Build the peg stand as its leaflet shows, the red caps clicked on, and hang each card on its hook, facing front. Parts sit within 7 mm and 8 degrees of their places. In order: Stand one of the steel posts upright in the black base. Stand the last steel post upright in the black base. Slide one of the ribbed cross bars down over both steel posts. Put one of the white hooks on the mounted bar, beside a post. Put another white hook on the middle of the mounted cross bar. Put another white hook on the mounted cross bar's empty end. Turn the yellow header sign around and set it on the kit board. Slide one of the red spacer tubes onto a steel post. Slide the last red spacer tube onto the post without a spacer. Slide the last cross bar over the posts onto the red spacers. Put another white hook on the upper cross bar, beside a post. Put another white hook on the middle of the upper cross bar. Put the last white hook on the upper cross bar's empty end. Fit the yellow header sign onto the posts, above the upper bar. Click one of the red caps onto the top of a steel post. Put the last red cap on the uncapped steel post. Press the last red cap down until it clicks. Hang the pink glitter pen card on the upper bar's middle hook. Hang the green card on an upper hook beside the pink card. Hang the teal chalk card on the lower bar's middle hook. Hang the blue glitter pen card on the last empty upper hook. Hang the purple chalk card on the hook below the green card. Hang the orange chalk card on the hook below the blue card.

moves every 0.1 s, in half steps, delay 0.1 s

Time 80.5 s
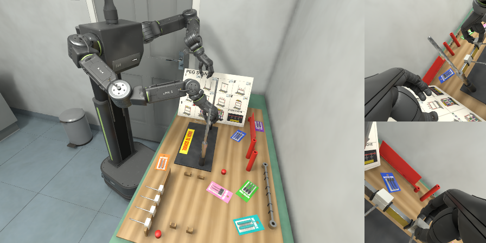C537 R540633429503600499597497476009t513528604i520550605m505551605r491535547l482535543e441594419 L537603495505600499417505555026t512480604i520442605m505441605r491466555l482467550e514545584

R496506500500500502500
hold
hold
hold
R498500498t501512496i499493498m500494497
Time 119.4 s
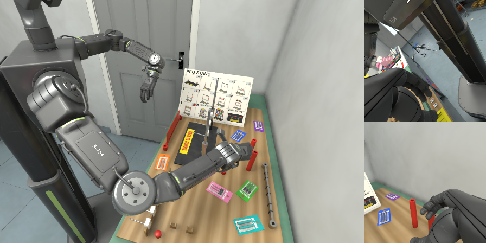C537 R567634382504567574599490503039t513513604i520565606m505566605r492534555l482533550e476602313 L459623458497600492537509592021t512477605i520443606m505443605r492466555l482467550e409566518

R576552468529534508500
R567552485525532508500
R554548498521528506500
R537542513514522505500
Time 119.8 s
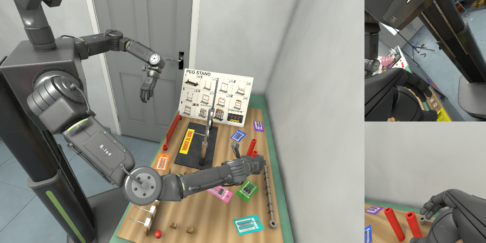C537 R580642378515555582599497484039t513513604i520565606m505566605r492534555l482533550e479608326 L459623458497600492537509592021t512477605i520443606m505443605r492466555l482467550e409566518

R524532520510516503500
R511518519
hold
hold
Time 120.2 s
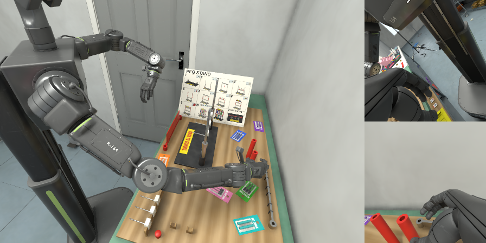C537 R584647381521550584597500476039t513513604i520565606m505566605r492534555l482533550e481609333 L459623458497600492537509592021t512477605i520443606m505443605r492466555l482467550e409566518

hold
hold
R501504512t500502500i500497500m500499500
R504512526t500507499i499495499m500497499r500500499l500500499
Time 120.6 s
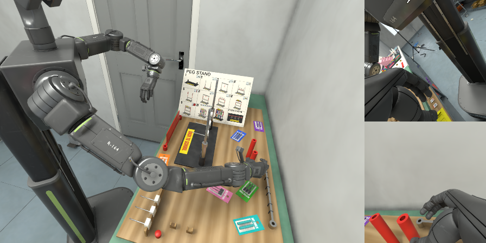C537 R584647381521550584597500475039t513513604i520565606m505566605r492534555l482533550e481609333 L459623458497600492537509592021t512477605i520443606m505443605r492466555l482467550e409566518

R505516534t500503500i500497499m500498500r500499500l500499500
R505516534t500503500i500498500m500498500
R504512528t500506499i500497499m500497499r500500499l500500499
R502508520t500499500i500501500m500499500r499500500l500501500
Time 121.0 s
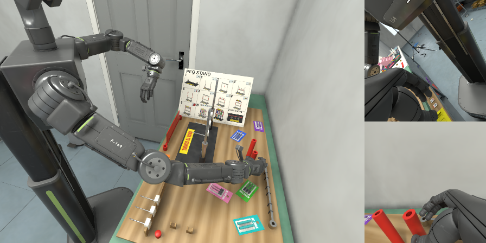C537 R586650386521550584597500475031t513518604i520561605m505563605r492534555l482532550e483609339 L459623458497600492537509592021t512477605i520443606m505443605r492466555l482467550e409566518

R497506512
Rr500500501
R496498502
Rt500502500i500498500m500498500
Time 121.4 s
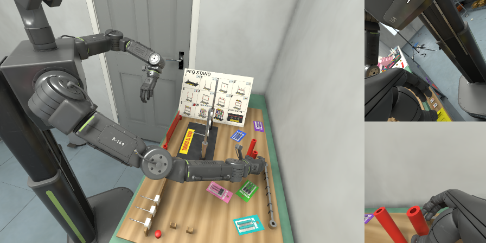C537 R586652388521550584597500475033t513517604i520562605m505563605r492534555l482533550e484609343 L459623458497600492537509592021t512477605i520443606m505443605r492466555l482467550e409566518

Rt500505500i500496500m500495500
Ri500496500
Rt500504500i500496500m500495500
Rt500503500i500496500m500495500
Rt500503500i500496500m500495500
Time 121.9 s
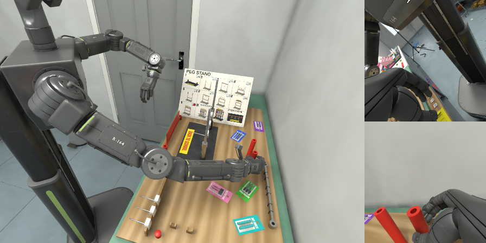C537 R586652388521550584597500475023t513521604i520558605m505558605r492534555l482533550e484609343 L459623458497600492537509592021t512477605i520443606m505443605r492466555l482467550e409566518

Rt500503500i500496500m500495500
Rt500499500i500496500m500499500
Ri500495500m500501500
Rt500504499i500499500m500498499
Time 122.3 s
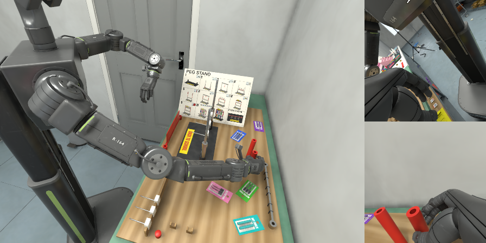C537 R586652388521550584597500475019t513522605i520553605m505554606r492534555l482533550e484609343 L459623458497600492537509592021t512477605i520443606m505443605r492466555l482467550e409566518

Rt501510498i499499499m500495498r500500499l501500499
Rt501515496i499497498m500493497r500500497l501500498
Rt501514496i499494498
Rl500500498
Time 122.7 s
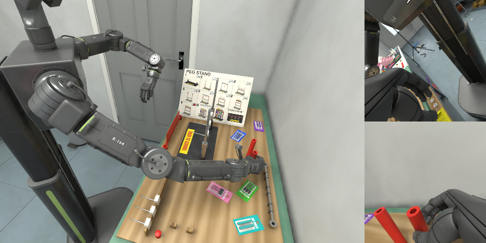C537 R586652388521550584597500475016t513524604i520553605m506553605r492534554l482533549e484609343 L459623458497600492537509592021t512477605i520443606m505443605r492466555l482467550e409566518

Rm499493498r500500498l500500498
Rr500500498
Rr500500498l500500498
hold
Rt501512497r500500498l500501498
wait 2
R496496498r500501498l500501498
hold
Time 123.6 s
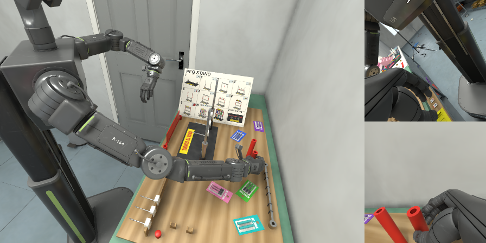C537 R586652388521550584597500475016t513524604i520553605m505553605r492534549l482534544e484609343 L459623458497600492537509592021t512477605i520443606m505443605r492466555l482467550e409566518

hold
hold
R496480498r499501499
R496462500
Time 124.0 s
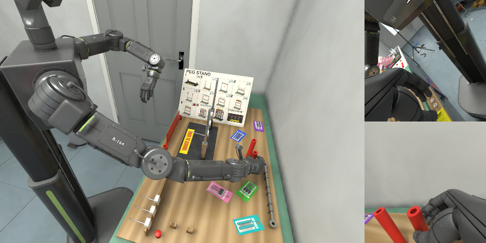C537 R586652388521550584597500475016t513524604i520553605m505553605r492535547l482535543e484609343 L459623458497600492537509592021t512477605i520443606m505443605r492466555l482467550e409566518

R492436501502496500500
R484416501502490500500
R470398502502484502500e500468424
R456388505500478502500
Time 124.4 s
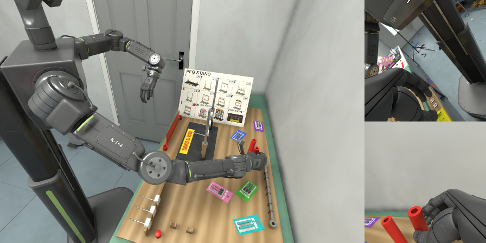C537 R585641388519550585598500478016t513524604i520553605m505552605r491535547l482535543e483606333 L459623458497600492537509592021t512477605i520443606m505443605r492466555l482467550e409566518

R444382506500476502500
R438382507500474502500
R434382509502474502500
R433382509502474502500
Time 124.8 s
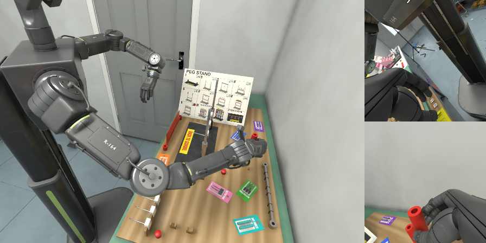C537 R578624389509550586599501489016t513524604i520553605m505552605r491535547l482535543e482601322 L459623458497600492537509592021t512477605i520443606m505443605r492466555l482467550e409566518

R433384509502472502500
R430384507502472502500
R430384507502472502500
R428386507502474500500e498458468
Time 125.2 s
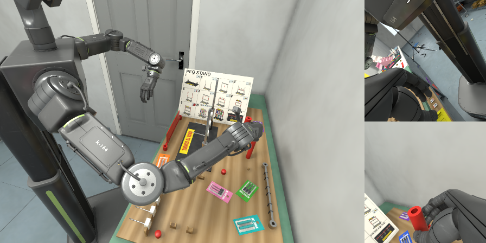C537 R565603391494549587600502505016t513524604i520553605m505552605r491535547l482535543e481593311 L459623458497600492537509592021t512477605i520443606m505443605r492466555l482467550e409566518

R426386508502474500500e500456472
R424388506500472498500
R422390506500472498500
R420394506500472498500
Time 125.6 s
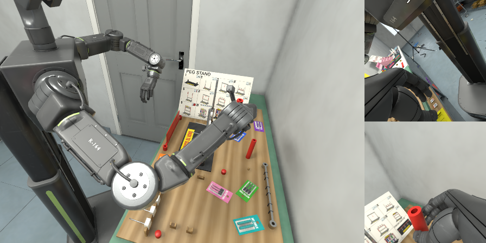C537 R555587392484549585598502518016t513524604i520553605m505552605r491535547l482535543e480587307 L459623458497600492537509592021t512477605i520443606m505443605r492466555l482467550e409566518

R418398508502472498500
R416408508502472498500
R420436508502472496500
R430468505500476496500
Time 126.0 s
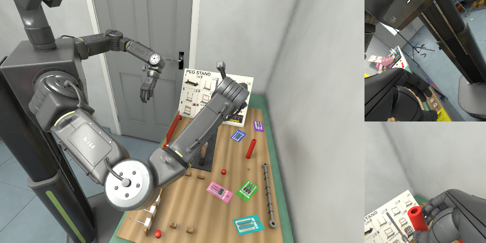C537 R539568393470550582594501534016t513524604i520553605m505552605r491535547l482535543e480581304 L459623458497600492537509592021t512477605i520443606m505443605r492466555l482467550e409566518

R454500504500482498500
R476518502
R490520501t500512496r500501500
hold
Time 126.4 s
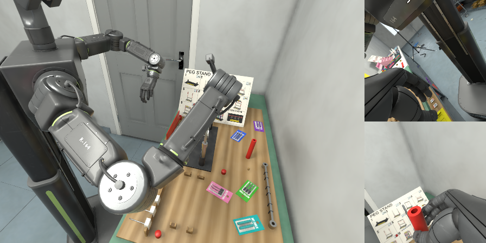C537 R532568393463550578590500543016t513524604i520553605m505552605r491535547l482535543e478581302 L459623458497600492537509592021t512477605i520443606m505443605r492466555l482467550e409566518

hold
hold
hold
hold
